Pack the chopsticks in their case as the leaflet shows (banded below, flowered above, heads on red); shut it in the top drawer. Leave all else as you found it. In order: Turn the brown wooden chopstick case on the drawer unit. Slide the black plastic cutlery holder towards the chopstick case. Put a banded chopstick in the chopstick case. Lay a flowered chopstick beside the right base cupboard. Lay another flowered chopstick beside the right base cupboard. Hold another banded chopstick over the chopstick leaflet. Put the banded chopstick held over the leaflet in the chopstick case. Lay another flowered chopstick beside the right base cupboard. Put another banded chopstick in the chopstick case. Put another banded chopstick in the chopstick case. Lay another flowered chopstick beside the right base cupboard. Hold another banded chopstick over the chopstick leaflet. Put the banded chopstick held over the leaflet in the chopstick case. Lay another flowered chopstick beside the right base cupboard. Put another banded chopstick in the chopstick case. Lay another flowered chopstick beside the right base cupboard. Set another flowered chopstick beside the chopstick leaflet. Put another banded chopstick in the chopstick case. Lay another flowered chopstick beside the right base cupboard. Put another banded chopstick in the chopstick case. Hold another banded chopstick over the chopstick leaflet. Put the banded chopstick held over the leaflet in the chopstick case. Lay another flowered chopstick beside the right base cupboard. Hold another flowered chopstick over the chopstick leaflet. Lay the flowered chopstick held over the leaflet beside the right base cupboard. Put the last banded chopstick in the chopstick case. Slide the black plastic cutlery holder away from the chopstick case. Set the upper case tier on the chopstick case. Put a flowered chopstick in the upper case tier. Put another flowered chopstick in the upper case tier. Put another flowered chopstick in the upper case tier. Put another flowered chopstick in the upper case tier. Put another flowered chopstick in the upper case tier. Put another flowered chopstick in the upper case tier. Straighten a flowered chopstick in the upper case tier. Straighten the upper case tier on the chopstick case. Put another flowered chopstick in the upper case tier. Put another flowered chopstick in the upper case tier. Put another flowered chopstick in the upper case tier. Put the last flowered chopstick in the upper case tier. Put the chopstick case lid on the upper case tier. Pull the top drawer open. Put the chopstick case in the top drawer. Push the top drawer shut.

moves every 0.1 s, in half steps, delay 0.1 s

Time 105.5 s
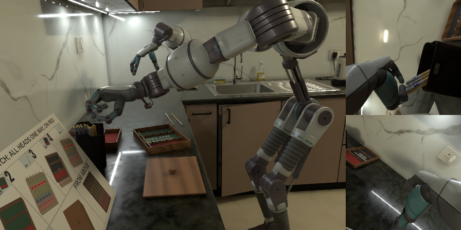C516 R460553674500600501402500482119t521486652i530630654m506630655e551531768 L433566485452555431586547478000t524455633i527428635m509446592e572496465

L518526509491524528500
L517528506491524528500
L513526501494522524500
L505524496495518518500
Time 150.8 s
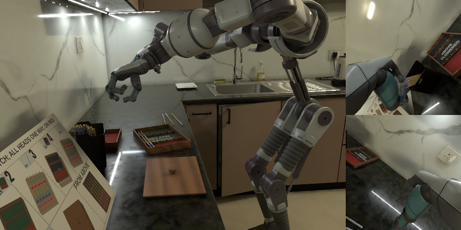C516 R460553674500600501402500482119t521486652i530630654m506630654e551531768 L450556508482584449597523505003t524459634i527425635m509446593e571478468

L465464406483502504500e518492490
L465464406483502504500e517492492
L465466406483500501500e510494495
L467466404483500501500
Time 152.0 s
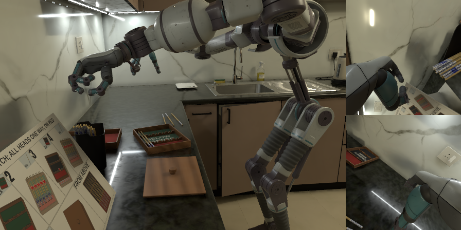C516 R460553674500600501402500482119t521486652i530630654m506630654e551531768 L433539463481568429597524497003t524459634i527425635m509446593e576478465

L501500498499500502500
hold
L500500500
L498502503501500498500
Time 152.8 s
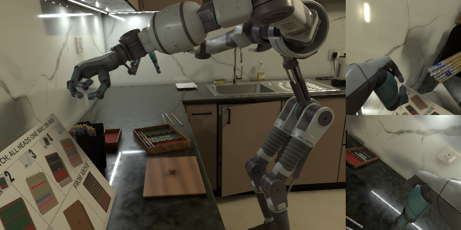C516 R460553674500600501402500482119t521486652i530630654m506630654e551531768 L431545468490570429598518504003t524459634i527425635m509446593e569479469

L476544549504484483500
L482536539503486488500
L488524526501490491500
L491518518502494494500
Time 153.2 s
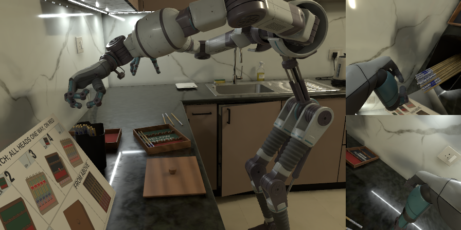C516 R460553674500600501402501482119t521486652i530630654m506630654e551531768 L427553478506572430599507515003t524459634i527425635m509446593e555480481

L493512510500496496500
L497506508
L500502504501498498500
L500500500
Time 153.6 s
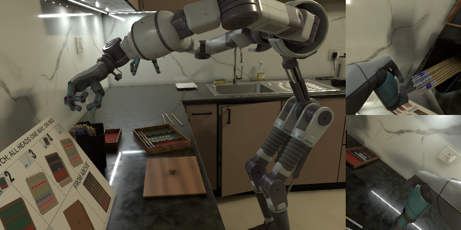C516 R460553674500600501402501482119t521486652i530630654m506630654e551531768 L426556480509572431598504518003t524459634i527425635m509446593e550481484

L498500499500500500500
hold
L502502501499502502500t500499500i500502500
L509510504497510512500t500499499i500501499
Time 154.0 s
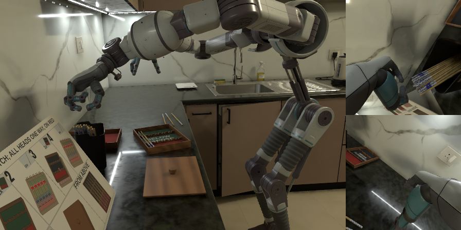C516 R460553674500600501402500482119t521486652i530630654m506630654e551531768 L426556480510572431598504518003t524459634i527425635m509446593e550481485

L517518506495518523500t501497499i501503499m500500498
L522524507494524527500t500498500i500502500m500500501e548516452
L521526509493526529500t500499499i500501500m500500499e548518455
L521528509493526529500t500500501i500500501m500500501
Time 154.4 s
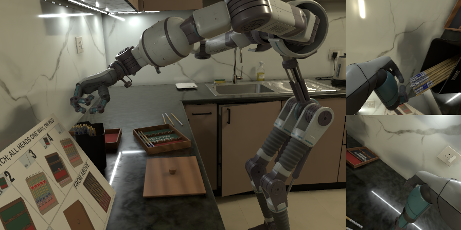C516 R460553674500600501402500482119t521486652i530630654m506630654e551531768 L428559481490569428598519505000t524456633i527428635m509446592e557483478

L520530510493524529500t500499500i500501500
L521530509493524529500t500497499i500503499m500500497
L521528509490526530500t500499500i500500501m500500501
L522528507490526530500i500499500e542546468
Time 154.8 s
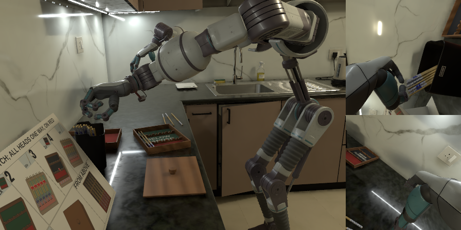C516 R460553674500600501402500482119t521486652i530630654m506630654e551531768 L431564483464561429591539487000t524455633i527429635m509446591e566490470

L519530508493526529500t500501501e539544473
L519530508493526529500e537546476
L517528506493524529500e531548482
L514530504493522526500e522546488
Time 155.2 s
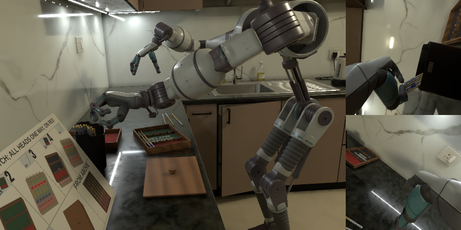C516 R460553674500600501402500482119t521486652i530630654m506630654e551531768 L434569485441548435578555470000t524455633i527427635m509446593e574499464

L507524497495520523500
L497520491496512514500
L488518485
L482514484
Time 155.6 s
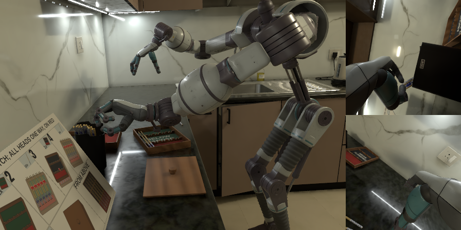C516 R460553674500600501402500482119t521486652i530630654m506630654e551531768 L434574485429537440567563460000t524455633i527427635m509446593e578506462

L483512482
L489508488
hold
hold
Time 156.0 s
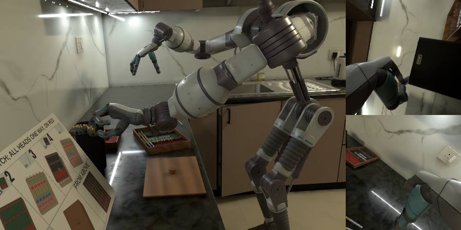C516 R460553674500600501402500482119t521486652i530630654m506630654e551531768 L431576482429537440567563460000t524455633i527427635m509446593e576508463

hold
hold
Lt500496500i500503501
Lt500495500i500504501
Lt500495500i500505500
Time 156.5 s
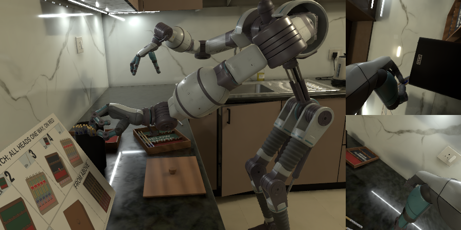C516 R460553674500600501402500482119t521486652i530630654m506630654e551531768 L431576482429537440567563460000t524454633i527429636m509446593e576508463

Lt500496500i501506500
Lt500499499i500502499m500500499
Lt501498498i501503498m500500496
hold
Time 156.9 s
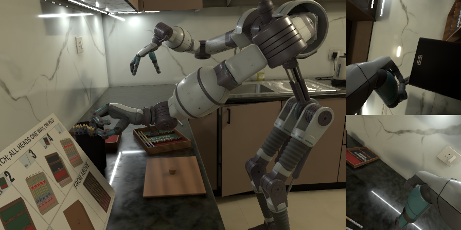C516 R460553674500600501402500482119t521486652i530630654m506630654e551531768 L431575482429537440567563460000t524451634i527432636m509446593e576508463

Lt501496498i501504498m500500496
Lm500500496
Lm500500496
L499500497m500500496
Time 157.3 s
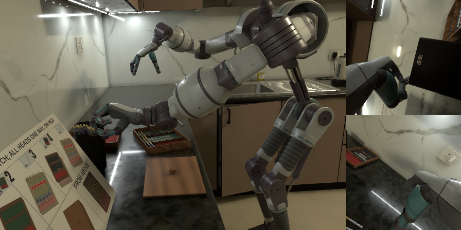C516 R460553674500600501402500482119t521486652i530630654m506630654e551531768 L431575482429537440567563460000t524450633i528432635m509446587e576508463

L504492491m500500496
L508480481
L511466469m500499497e527478484
L516454458501498498500e534470481
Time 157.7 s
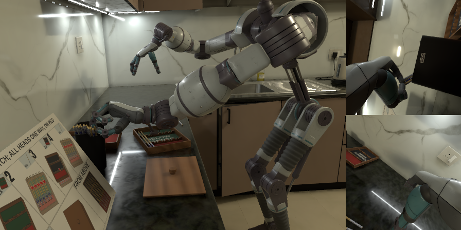C516 R460553674500600501402501482119t521486652i530630654m506630654e551531768 L432573479429537440567563460000t524450633i528433635m509446583e578508462

L519440445502496497500e550464475
L522428436502496494500e558462473
L526424431502496494500e560462474
L525420428502494494500e560462477
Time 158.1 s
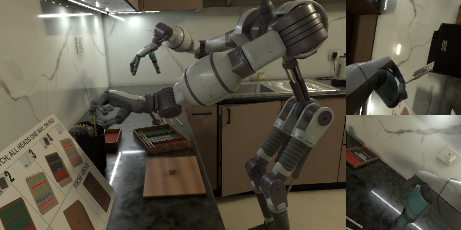C516 R460553674500600501402500482119t521486652i530630654m506630654e551531768 L436560467432539439569561462000t525450633i528433635m509445581e587501457

L523422427502494494500e555466481
L523416427503494495500e560472481
L523416427503494495500e564486482
L524418430503496495500
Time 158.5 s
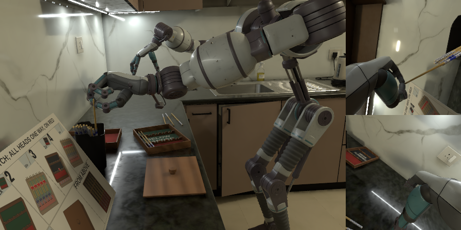C516 R460553674500600501402500482119t521486652i530630654m506630654e551531768 L442544452436543436573559466000t525450633i528433635m509445581e599494453

L521428438
L517446452
L510460463
L506472476
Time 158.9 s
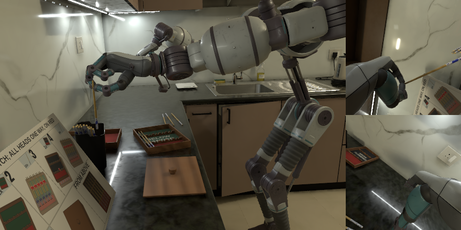C516 R460553674500600501402500482119t521486652i530630654m506630654e551530768 L446530441437545436575558467000t524450633i528433635m509445581e610492450

L505482484
L504490491
L500496496
hold
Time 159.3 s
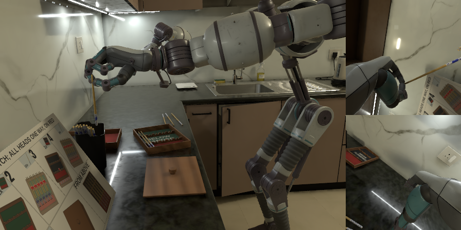C516 R460553674500600501402500482119t521486652i530630654m506630654e551530768 L447527437437545436575558467000t524450633i528433635m509445581e612491450

L499500502
hold
L503496509497498498500
L518476538489496491500
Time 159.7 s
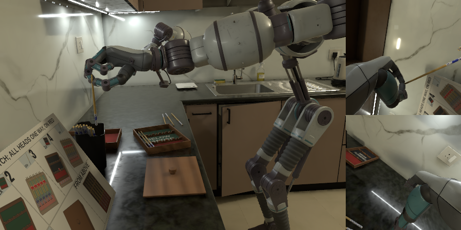C516 R460553674500600501402500482119t521486652i530630654m506630654e551530768 L447527437438545436575558467000t524450633i528433635m509445581e612491450

L534456569481492481500
L542450587479492474500e509466504
L539458590477492469500e501476503
L534468587478494467500
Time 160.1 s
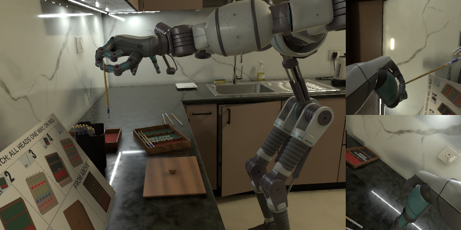C516 R460553674500600501402500482119t521486652i530630654m506630654e551530768 L454519451446544428583543464000t524450633i528433635m509445581e614486450

L530474582480496465500
L527480577481498466500e472472510
L527486577482500465500e468468513
L522494576482502465500
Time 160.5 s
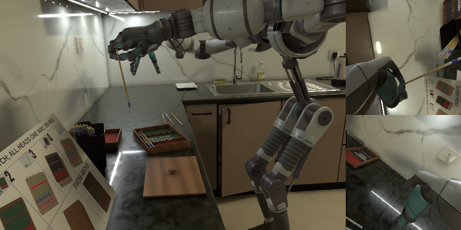C516 R460553674500600501402501482119t521486652i530630654m506630654e551531768 L461514467458543420591517461000t524450633i528433635m509445581e612481451

L519492574484502466500
L518504571485504464500e452472519
L518506569485506464500e455476518
L515512565488508464500
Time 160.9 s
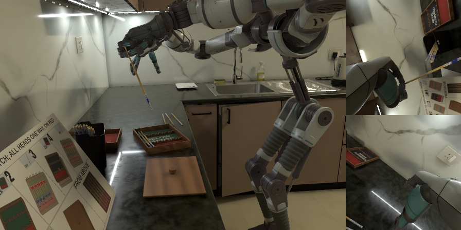C516 R460553674500600501402500482119t521486652i530630654m506630654e551531768 L465513482465542416590490458000t525450633i528433635m509445581e604474454

L514514564488510466500
L511516564488510466500
L511520564490512465500
L509522560491514466500e454464530
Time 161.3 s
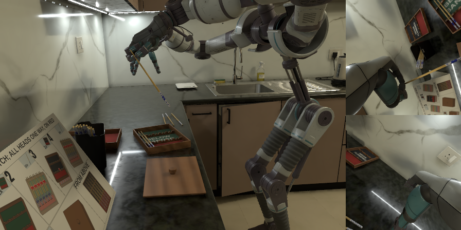C516 R460553674500600501402500482119t521486652i530630654m506630654e551531768 L469516495469542415581465453000t525450633i528433635m509445581e595468459

L507526559491516466500e457464529
L508528558493516467500e457470529
L506530557495518468500e457478529
L505534555495518468500
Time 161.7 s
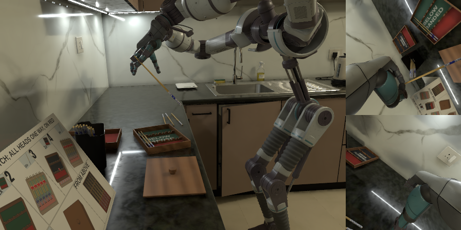C516 R460553674500600501402501482119t521486652i530630654m506630654e551531768 L470522508469544416564444447000t525450633i528433635m509445581e586462465

L505536555495520468500
L503538554496522469500
L503538554498522470500
L502542552498522470500e456494531
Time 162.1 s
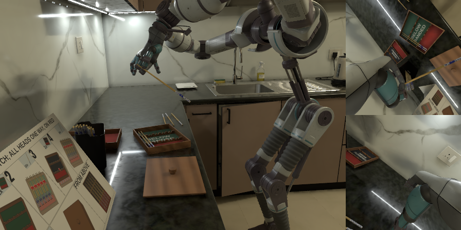C516 R460553674500600501402500482119t521486652i530630654m506630654e551531768 L471530519466547419541430442000t525449633i528434635m509445581e577459471

L501544550498524470500e455496533
L501544550500524471500e457502529
L499546549501526472500e459510526
L499548549501526472500
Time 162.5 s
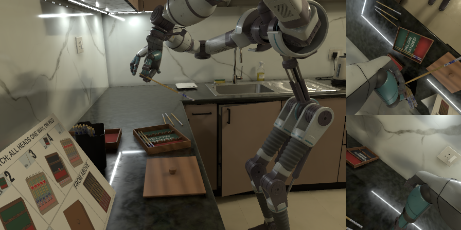C516 R460553674500600501402500482119t521486652i530630654m506630654e551531768 L471539530463554424516423438000t525449633i528434635m509445581e567459477

L497552548503526473500
L497550548503526473500
L497554546505528474500
L496554547505528477500e461522527
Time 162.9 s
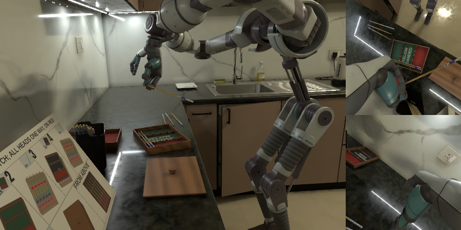C516 R460553674500600501402500482119t521486652i530630654m506630654e551531768 L471550541460562432488423437000t525449633i528434635m509445581e559463483

L494556546505528477500
L494556546506530476500
L493560543508530477500
L492560542510528478500
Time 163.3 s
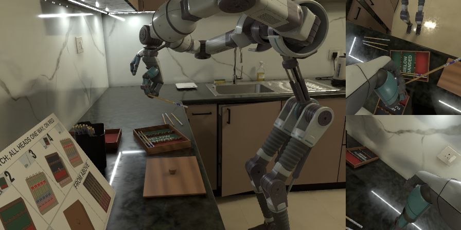C516 R460553674500600501402500482119t521486652i530630654m506630654e551531768 L470562551459572444462430439000t525449633i528434635m509445581e550469489

L492564542510528478500e460542532
L491564544510530480500
L489564543510530480500
L489566543513530480500
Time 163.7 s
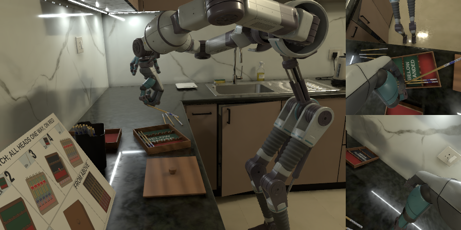C516 R460553674500600501402500482119t521486652i530630654m506630654e551531768 L468575561460581458440442445000t525449633i528434635m509445581e542478494

L487568542513530480500e466556535
L488570540514530483500e467556536
L488568540514528483500e472556536
L489564536513526484500
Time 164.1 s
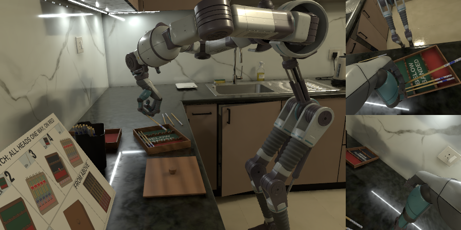C516 R460553674500600501402500482119t521486652i530630654m506630654e551531768 L466590570465590474422456455000t525449633i528434635m509445581e535490501

L488554530510522488500
L495542518507512493500
L498524506
L500512500
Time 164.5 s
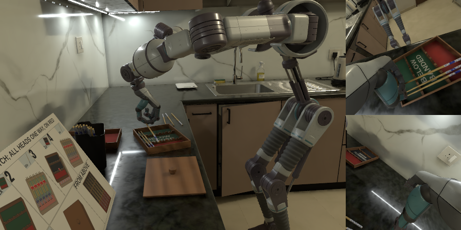C516 R460553674500600501402501482119t521486652i530630654m506630654e551531768 L464600576470594484414466462000t525449633i528434635m509445581e531501508

L501508498
L501504498
L500502500
hold
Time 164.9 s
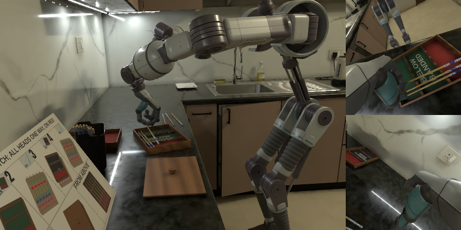C516 R460553674500600501402500482119t521486652i530630654m506630654e551530768 L464602575469594484414466462000t525449633i528434635m509445581e531502508

hold
L500500500
hold
L500504500499500497500
L498522499498498489500e488512523
L497540501496496481500e479528539
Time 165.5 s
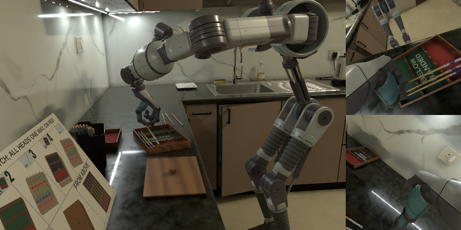C516 R460553674500600501402500482119t521486652i530630654m506630654e551530768 L464603576471594484414467462000t525449633i528434635m509445581e530502508

L497538501e481530533
L499524502499500494500e492518516
L498512499
L503512499500500500500
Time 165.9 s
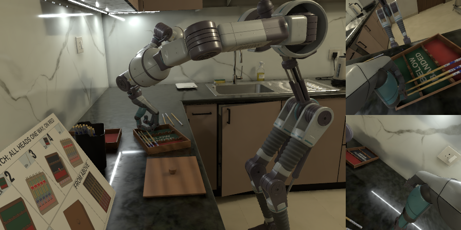C516 R459553674500600501402500482119t521486652i530630654m506630654e551531768 L464609576479596482412473462000t525449633i528434635m509445581e528507514

hold
hold
Lm500500499
Lt500499500i500501500
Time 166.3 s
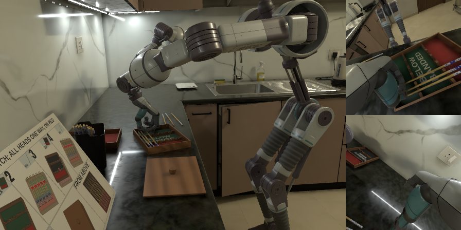C516 R460553674500600501402500482119t521486652i530630654m506630654e551531768 L464611576479596482412473461000t525449633i528434635m509445581e527508514

Lt500501500i500499500m500500501
Lm500500501
hold
Lt500502500i500499500
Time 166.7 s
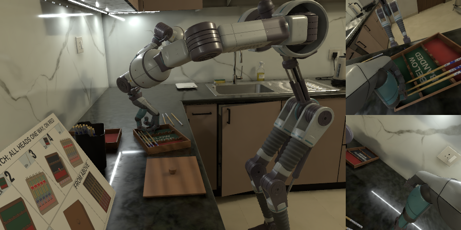C516 R460553674500600501402500482119t521486652i530630654m506630654e551531768 L464611576479596482412473461000t524450633i528433635m509445582e527508514

Lt500502500i500498500
Lt500506500i499494500m500500501
Lt500506500i499493500m500501506
Li499495500m500500507
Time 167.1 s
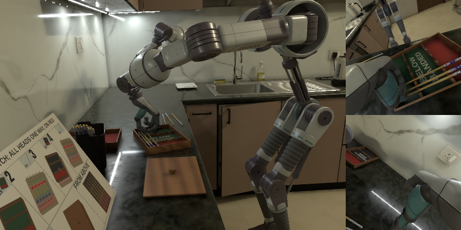C516 R460553674500600501402500482119t521486652i530630654m506630654e551531768 L464611576479596482412473461000t524454633i527429635m509445582e527508514

Lt500503500m500500507
Lm500500506
hold
L500490500
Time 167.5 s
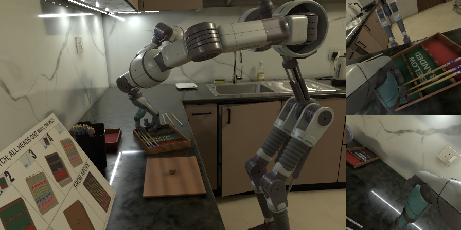C516 R460553674500600501402500482119t521486652i530630654m506630654e551531768 L464611576479596482412473461002t524458633i527425635m509446591e527508514

L502476501
L500458500
L498446496500498500500e504466491
L494444484495490504500
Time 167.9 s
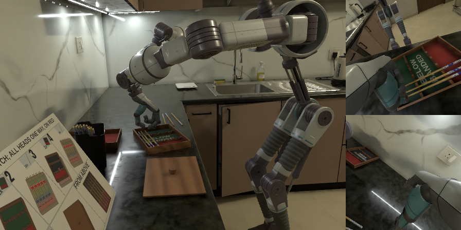C516 R460553674500600501402500482119t521486652i530630654m506630654e551531768 L464605576479596482412473461002t524458633i527425635m509446592e528506513

L491456470486478510500
L488468459481472514500
L488470459481470514500
L488468456483470515500e512458482
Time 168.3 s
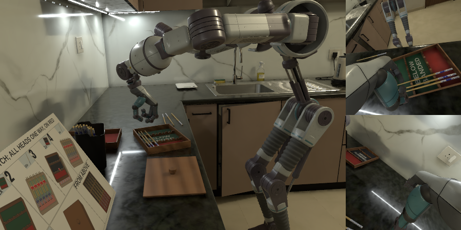C516 R460553674500600501402500482119t521486652i530630654m506630654e551531768 L462596569476592469421463452002t524458633i527425635m509446592e530498510

L488470456484468518500e512460482
L488470456484468518500e515460481
L488472456486470517500e513466484
L486472455486470517500e516466482
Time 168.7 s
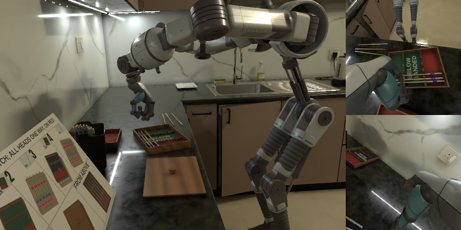C516 R460553674500600501402500482119t521486652i530630654m506630654e551531768 L460589559474584453439448441002t524458633i527425635m509446592e532490506

L487470454488468518500e516466482
L488472456488468518500
L484470454489468521500
L487474454489470521500
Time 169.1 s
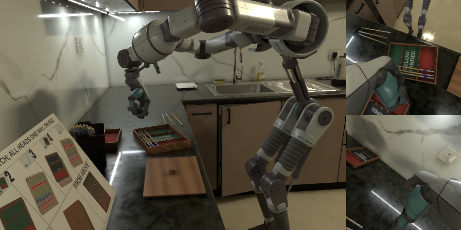C516 R460553674500600501402500482119t521486652i530630654m506630654e551531768 L457583549476576440461435434002t524458633i527425635m509446592e535483502

L486472452491470521500
L486472455491470521500e517472485
L486472452493468522500e517472485
L484472454494470524500e521470483
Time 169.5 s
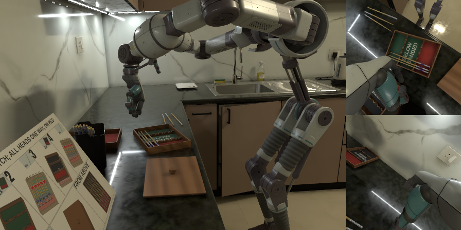C516 R460553674500600501402500482119t521486652i530630654m506630654e551531768 L454577539479568430487427433002t524458633i527425635m509446592e539478499

L486472452494470524500
L486472452495470523500
L487476451496470524500
Re500500500 L485474450495472526500e525508466
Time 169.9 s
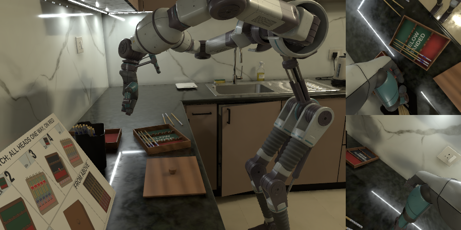C516 R460553674500600501402500482119t521486652i530630654m506630654e551531768 L451571528485562423514424436002t524458633i527425635m509446592e543473495

L484472451497472527500e523512468
L485474450498472525500
L483472449499472528500
L486476448499474528500
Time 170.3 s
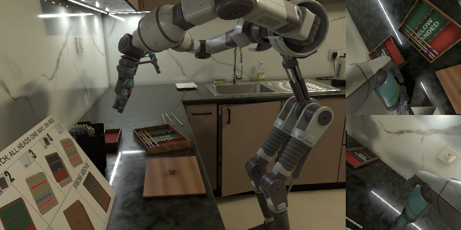C516 R460553674500600501402500482119t521486652i530630654m506630654e551530768 L448565518491559420540429443002t524458633i527425635m509446592e548473489

L485474450500474529500
L486472448501474527500e524490477
L486472448503474528500e527492477
L484472447502476530500e529498474
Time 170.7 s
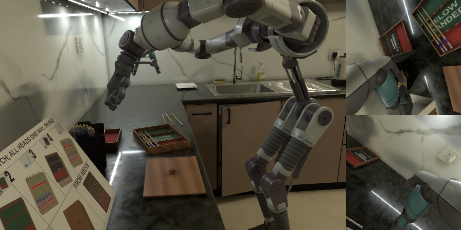C516 R460553674500600501402500482119t521486652i530630654m506630654e551530768 L445560507495558419564439453002t524458633i527425635m509446592e553472484

L486474448504476531500e525500476
L484472447504476531500
L485470445504478531500
L488478445505478529500
